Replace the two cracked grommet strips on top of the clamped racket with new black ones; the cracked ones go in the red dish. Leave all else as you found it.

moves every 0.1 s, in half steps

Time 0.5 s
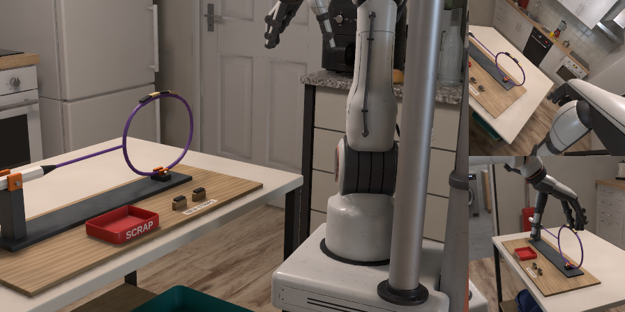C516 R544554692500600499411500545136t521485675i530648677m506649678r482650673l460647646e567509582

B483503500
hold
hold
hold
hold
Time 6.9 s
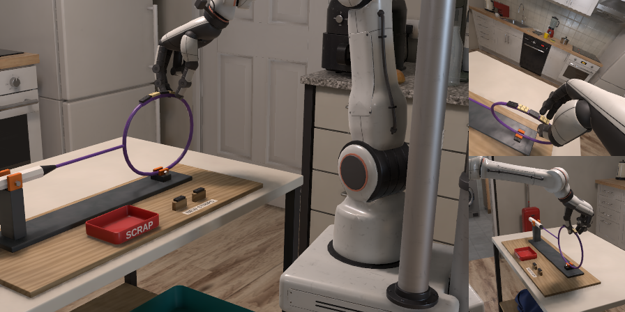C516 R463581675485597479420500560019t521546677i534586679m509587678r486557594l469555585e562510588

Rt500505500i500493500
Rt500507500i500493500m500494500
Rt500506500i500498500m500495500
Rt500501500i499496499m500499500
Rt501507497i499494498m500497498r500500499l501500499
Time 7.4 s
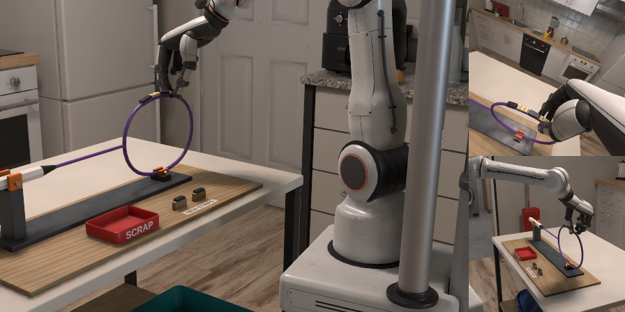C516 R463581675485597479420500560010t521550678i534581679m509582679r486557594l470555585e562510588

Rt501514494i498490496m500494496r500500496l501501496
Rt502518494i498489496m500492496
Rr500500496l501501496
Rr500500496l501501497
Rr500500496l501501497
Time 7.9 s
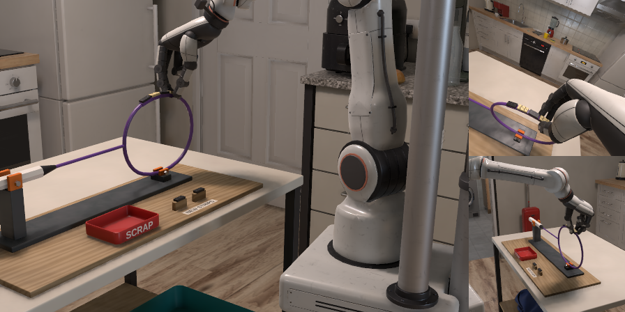C516 R463581675485597479420500560008t521552676i534580679m509581678r486557587l470557579e562510588

Rr500501496l500501497
Rr500501496l500501497
R504490499
R506482502r500501496l500501497
R508470500
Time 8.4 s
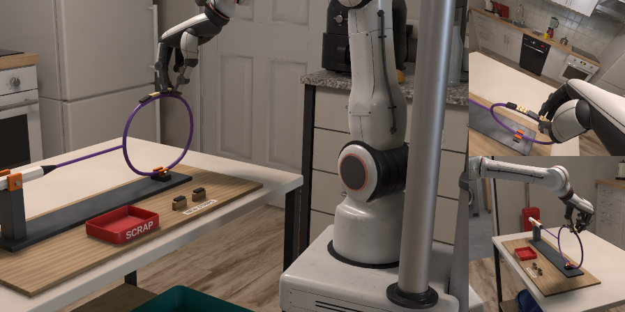C516 R464579675485597479420500560008t521552676i534580679m509581678r486558582l469559574e562510588

R509466492
R511472464502500499500r499502498l500501498
R514484427503500497500
R517490403505500497500
R515496396505500497500
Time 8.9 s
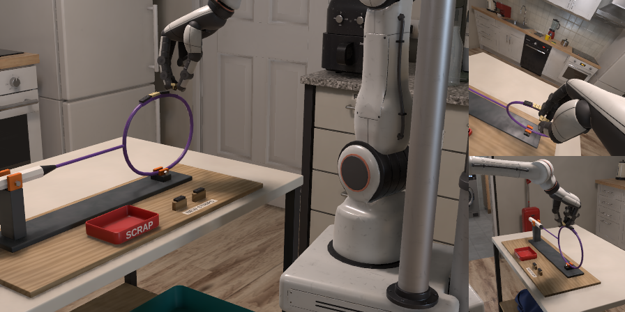C516 R467574659486597483420499560008t521552676i534580679m509581678r486560579l469560572e570509577

R511504395506500495500
R504510395504498495500
R492520395504498495500
R479530402504500495500
R469542407504500495500
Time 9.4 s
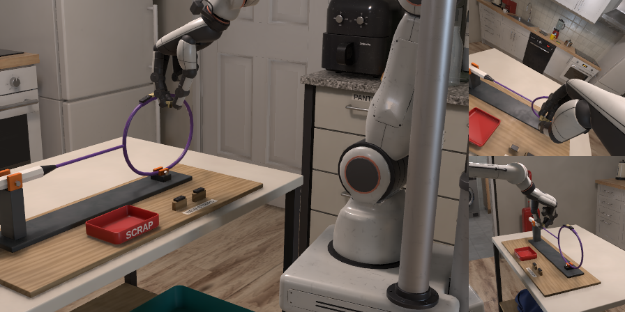C516 R466580632490599488420499560008t521552676i534580679m509581678r486560579l469560572e586511565

R461548413506498495500
R456550416506498495500
R454550417504500495500
R454552417503500497500
R455552420503500497500
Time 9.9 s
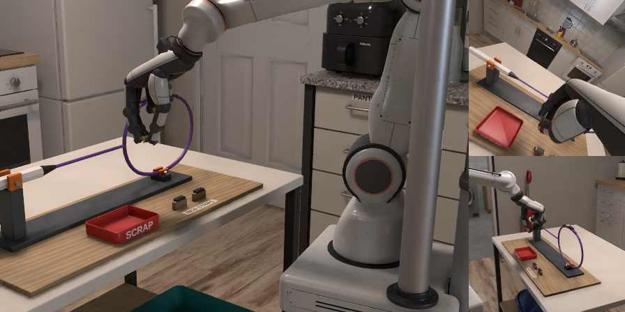C516 R454594609496600494420500560008t521552676i534580679m509581678r486560579l469560572e586511572

R457552420503500497500
R455554420503500497500
R457554420505500497500
R460558425504500499500
R469566443502500499500
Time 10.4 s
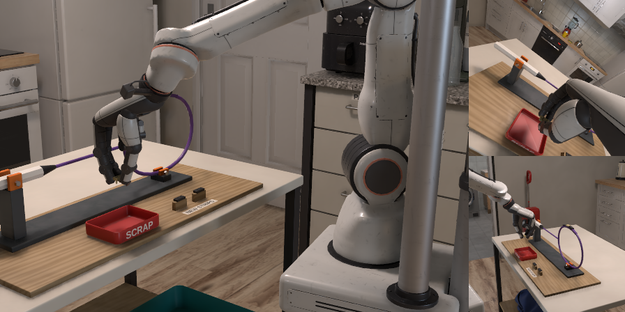C516 R442610588500600500420499560008t521552676i534580679m509581678r486560579l469560572e571509577

R479572465
R490558484
R499538496
R503518503
hold
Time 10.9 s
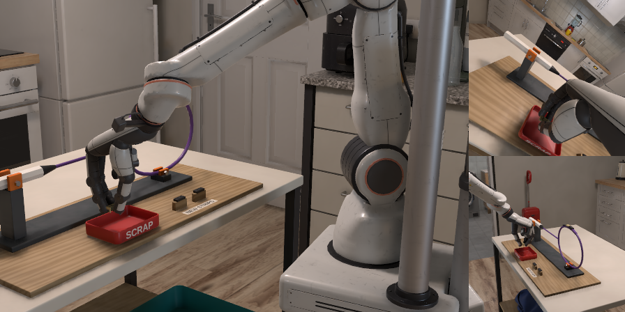C516 R440622584500600500420500560008t521552676i534580679m509581678r486560579l469560572e562510576

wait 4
R501498502
hold
R501498502
hold
hold
R504508501
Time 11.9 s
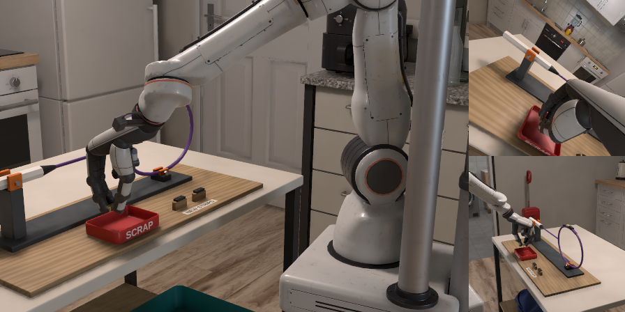C516 R440622585500600500420500560008t521552676i534580679m509581678r486560579l469560572e562509576

R504520501
R506534502
R506542502
R506536502
R504524501t502513496i498492497m499494497r500501500
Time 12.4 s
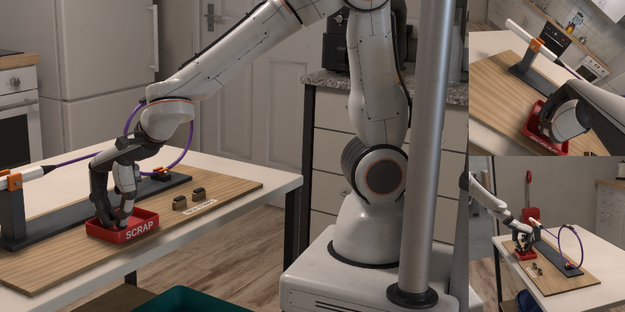C516 R441630585500600500420500560008t521552676i534580679m509581678r486560579l469560572e558510576

R504512501t501504499i499497499m500498499
Rt500499500i500501500m500501500r500499500
Rt500499500i500501500m500501500r500499500
Rt500499500i500502500m500502500
Rt500498500i500502500m500502500
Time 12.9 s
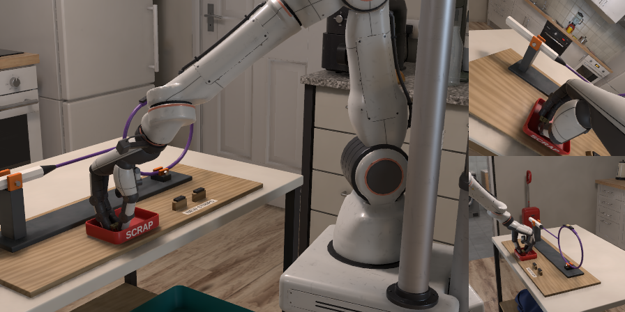C516 R442632585500600500420500560012t521549677i534582679m509583678r486560580l469560572e557510576

Rt500497500i500503500m500503500
Ri500503500r500500501l500499501
Rt500499500i500503500m500501500r500498506l501498505
Rl502496506
Ri499500500r500498510l501498507
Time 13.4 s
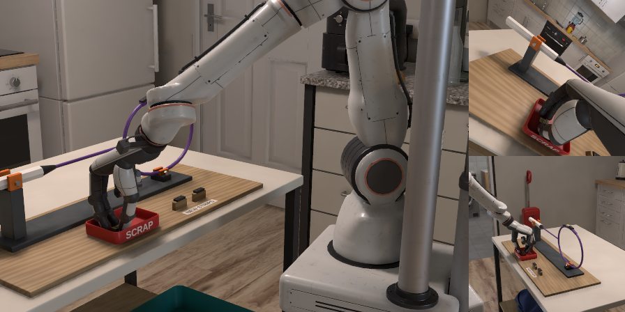C516 R442632585500600500420500560018t521547677i534586679m509586678r486558585l470556577e557510576

Rl500499503
Rr500500506l500500502
Ri500500499r500500503l500500502
Rr500500502
R502496501l501500502
R501486502l501500502
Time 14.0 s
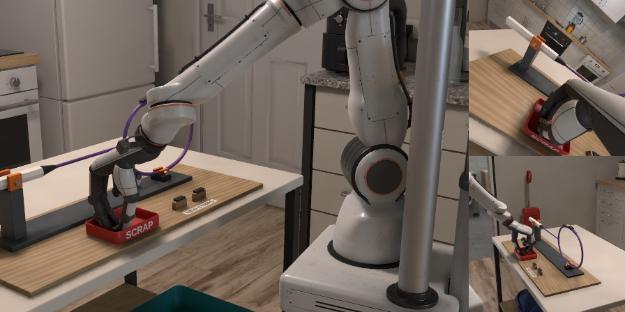C516 R442632585500600500420500560018t521547677i534586678m509586678r486557593l469556582e558510576

R503470503t500497500i500503500m500503500l501500502
R511450512t500493500i500507500m500507500l500500502
R521440527l500499502
R539460551
R555488573
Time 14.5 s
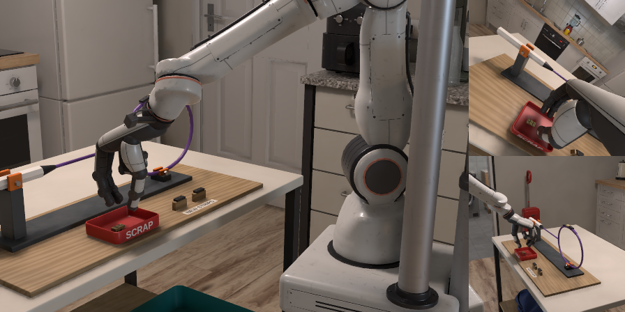C516 R445621589499600500420499560030t521541677i534592678m509592678r486557593l470555585e568509577

R563502584501498498500
R565502584
R566502585
R563504582
R557512575
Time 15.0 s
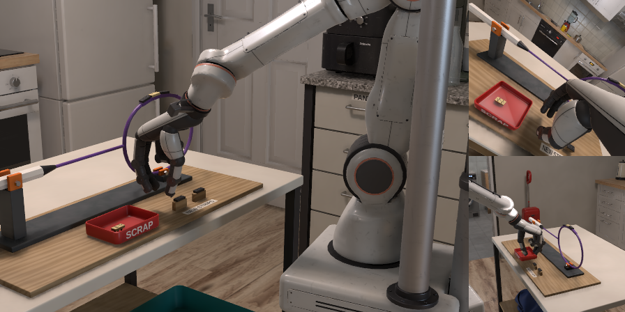C516 R463621613499600499419500559031t521540677i534593678m509593678r486557593l470555585e582510573

R549520567
R535524544
R520524523
R508514509
R501504502
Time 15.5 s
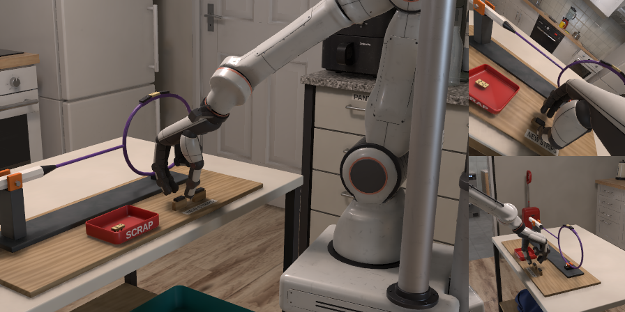C516 R471627624500600499419500559031t521540677i534593678m509593678r486557593l470555585e582510571

hold
hold
hold
hold
hold
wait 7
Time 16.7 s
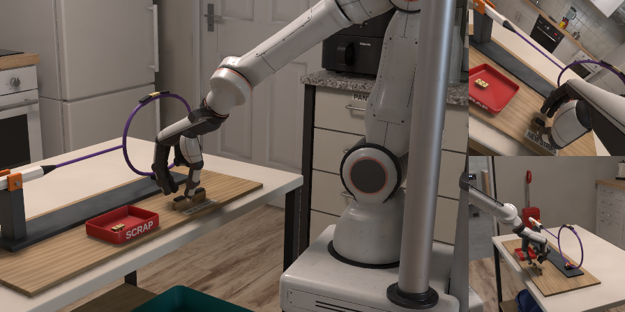C516 R471627624500600500419500559031t521540677i534593678m509593678r486557593l470555585e582510571

R499510498t500505500i500496500m500495500
R499518496
R501520496i500496500
R501516498t501504499i500499500m500499499l501500499
R500510500t501509498i499497500m500497499r500501497l501501497
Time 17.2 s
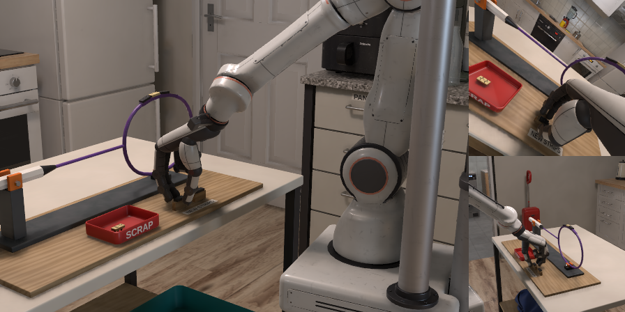C516 R471631623500600500419500559022t521545677i534588678m509588678r486557593l470555585e579510572

Rt501500500i500499500m500500501r500500501l500501500
Rt500497501m500500501r500500501l500500501
Ri501498500m500499500
Ri500496500m500494499
hold
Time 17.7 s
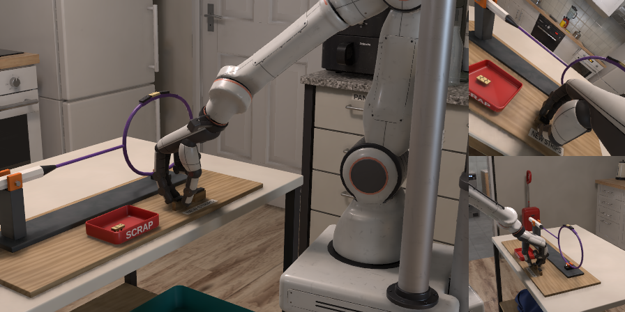C516 R471632623500600500419500559019t522545677i534585678m509585678r486557594l470555585e579510573

Ri500496500m500495500
Ri500496501m500496501
Ri500496500m500496500
Ri500494500m500501500
Rt500503499i500498499m500498499
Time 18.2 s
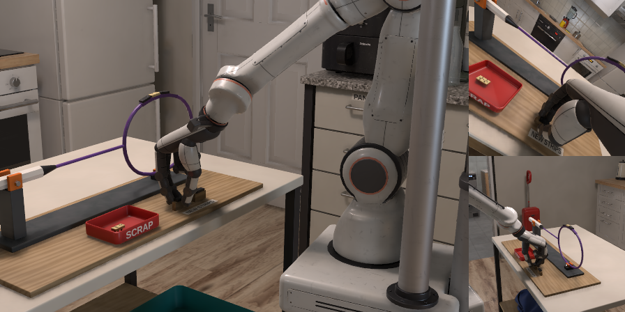C516 R470631623500600500419500559014t522545677i534580679m509580678r486557594l470555585e579510573

Rt500507498i499496498m499496498r500500499l500500499
Rt501512497i498494497m499493497r500500496l501500496
Rt501517495i498491497m499491496
Rr500500496l501501496
Ri498491497m500491496r500500496l501501496
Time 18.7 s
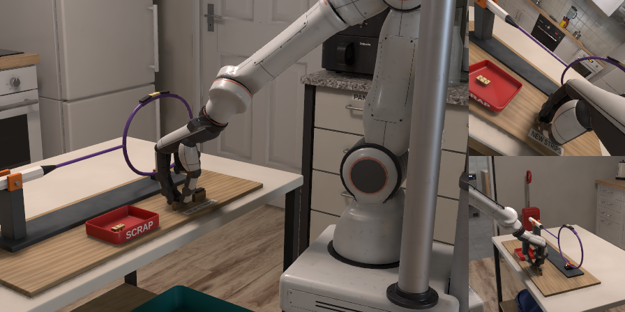C516 R470631623500600500419500559008t521550676i534579678m509579678r486557589l470556581e579510573

Rt501514496r500500496
Rr499501496l500501497
Rr499501496l500501497
hold
Rr500501496l500501497
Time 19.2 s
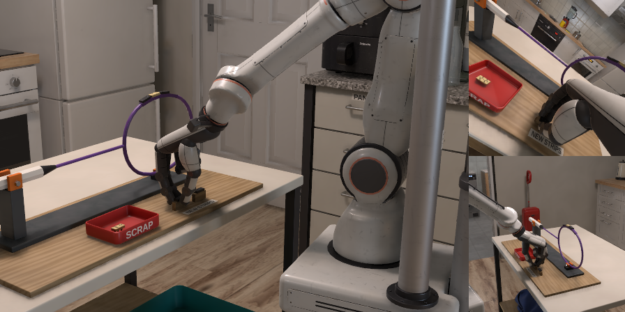C516 R470631623500600500419500559008t522550676i533579678m510579678r486557584l470558576e579510573

R502492499
R502482499
R502472501r500502499l500501498
R504464501
R504446507
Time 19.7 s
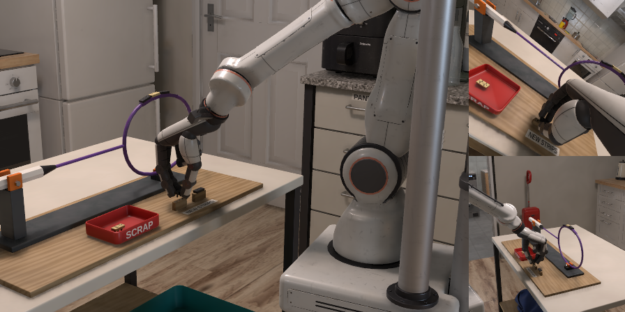C516 R471626623500600500420500559008t521550676i533579678m509579678r486560580l469559572e583510571

R506428516498498501500r499502499
R510414530495498503500
R515410542494500505500
R518412551494500505500
R519416556493500504500
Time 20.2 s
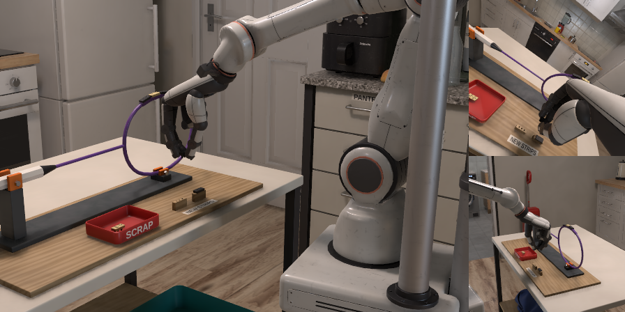C516 R474604632496600496419499559008t521550676i533579678m509579678r486561579l469559572e589512564

R518414558493500504500
R518416558493502504500
R517420561493502504500
R511424566493500504500
R502436576493500504500
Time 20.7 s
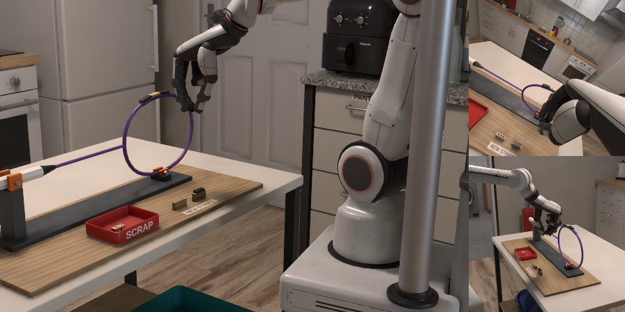C516 R477581647491599489419499559008t521550676i533579678m509579678r486561579l469559572e582511563

R491452587493500504500
R478474594492500506500
R469492595492500506500
R467504588494502505500
R469508576496502505500
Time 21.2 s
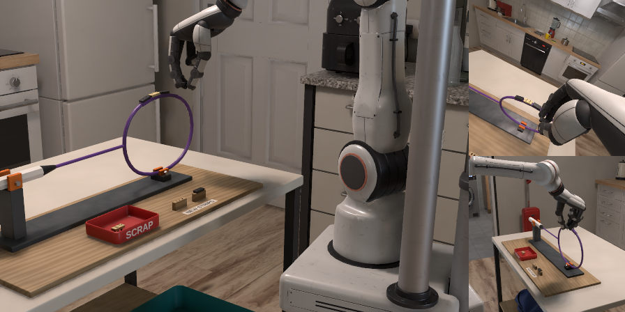C516 R471575672487597481419501559008t521550676i533579678m509579678r486561579l469559572e566509582

R477508556497502503500
R485506535
R492502514501502502500
hold
hold
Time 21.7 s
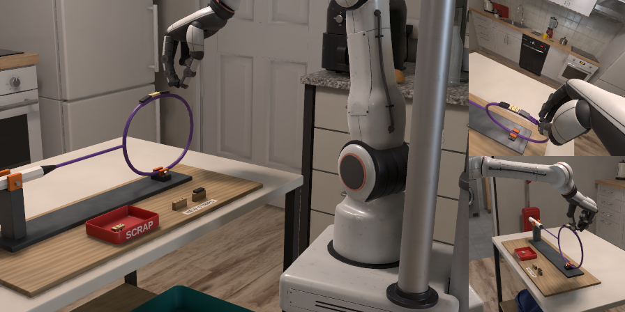C516 R467576680485597479420500559008t521550676i533579678m509579678r486561579l469559572e561511590

R502498499
hold
hold
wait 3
R494500492
R490502484
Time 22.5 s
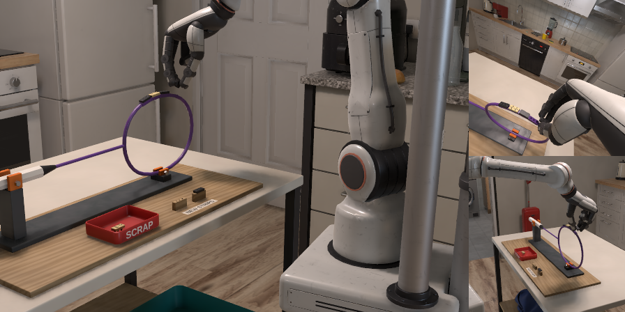C516 R467576680485597480420500560008t521550676i533579678m509579678r486561579l469559572e562511590

R486504477501500502500
R486506477
R490506484
R494510492
R497508497
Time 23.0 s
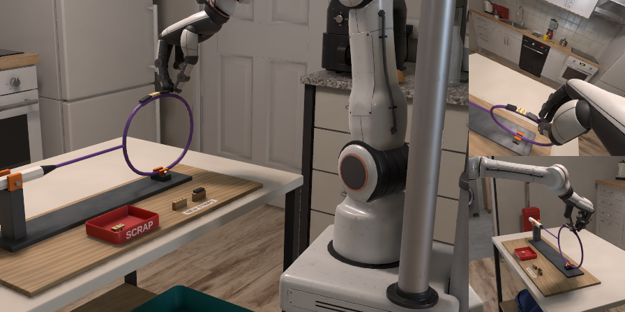C516 R463578675484597480420499560008t521550676i533579678m509579678r486561579l469559572e562510588

R500506500
R499504502
hold
R500504500
R501506498t501515495i499493497
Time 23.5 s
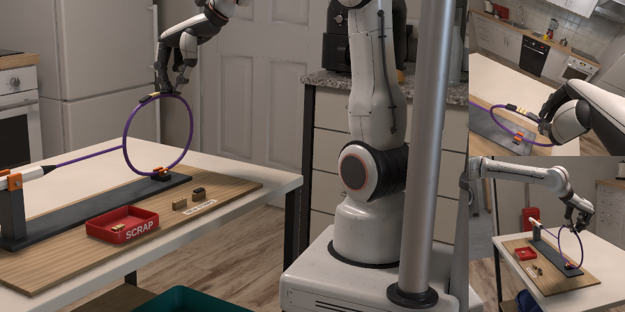C516 R463580676483597480420499560008t521549676i533578678m509578677r486561579l469559572e562510588

hold
hold
hold
R501502498
R501504498
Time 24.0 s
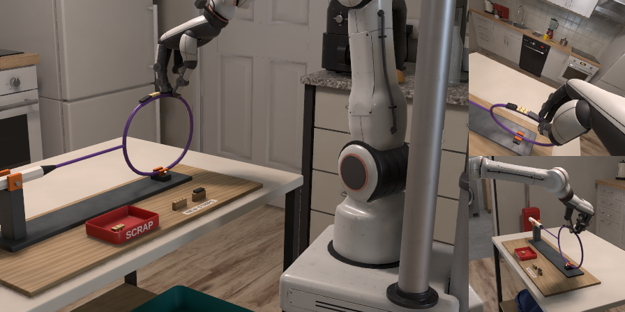C516 R463581675484597480420499560008t521549676i534578678m509579678r486561579l469559572e562510588

R501506498
R501504498
R501502498
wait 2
Rt501508498i499496499m499496498
Rt500499500i500499500m500499500
Ri500501500m500501500
Rt500499500i500502500m500502500
Rt500499500i500503500m500503500
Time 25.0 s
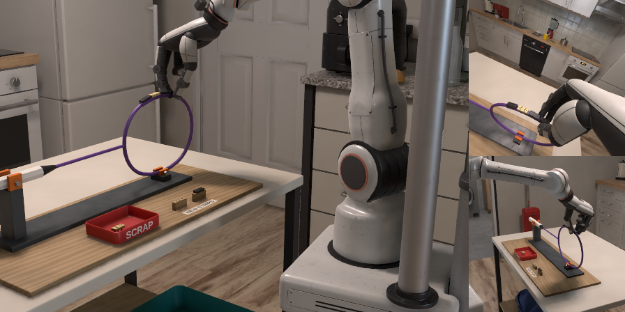C516 R463582675484597480420499560011t521547676i534580678m509580678r486561579l469559572e562510588

Rt500498500i500503500m500503500
hold
Ri500503500m500503500r500499502l500499502
Rt500501500i500503500m500504500r500496505l501498505
Ri500503500r500497509l501497508
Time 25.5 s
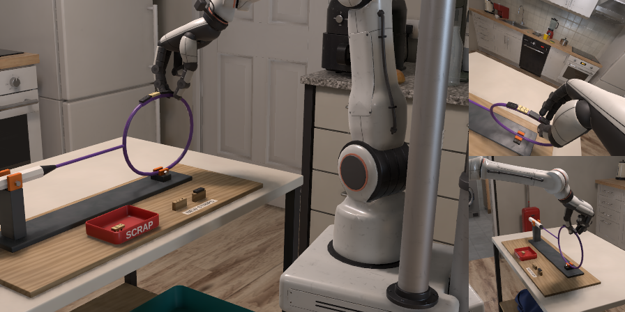C516 R462582675484597480420499560017t521546676i534584678m509584678r486560581l468559573e562510588

Rr500500506l501499505
Rr500500504l500500502
Rr500500503l500500502
Rt500497500i500503500m500502500
R502488501t500493500i500507500m500507500r500500503l501500502
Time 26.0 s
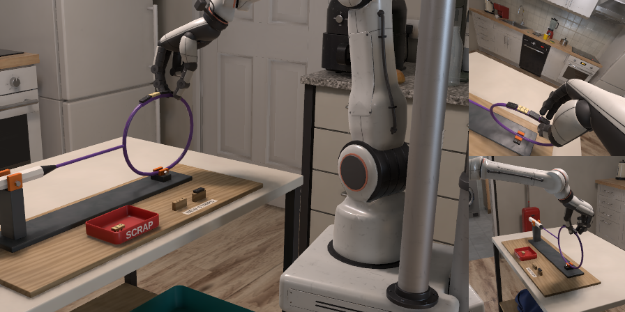C516 R463582675484597480420499560020t521546676i534587678m509587678r486558590l469556581e562510588

R503476503r500500503l501500502
R501468496505500497500l501500502
R494470484511500493500r500499502l500500502
R481476465517500486500l500499502
R469484451522500482500
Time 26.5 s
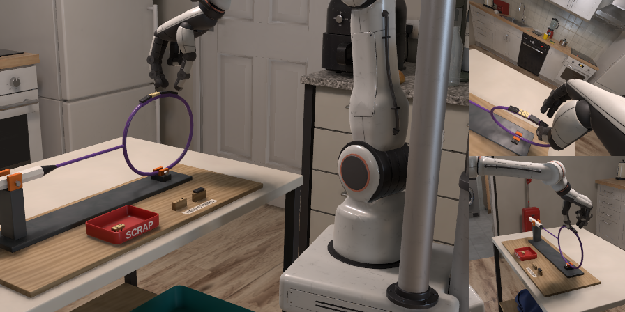C516 R461575672489599487420499560032t521540676i534593678m509594678r486557594l469556584e563510585

R464494445525500480500l501499501
R467500450525498480500
R474502461519498485500
R483502474513500491500
R494502486506500495500
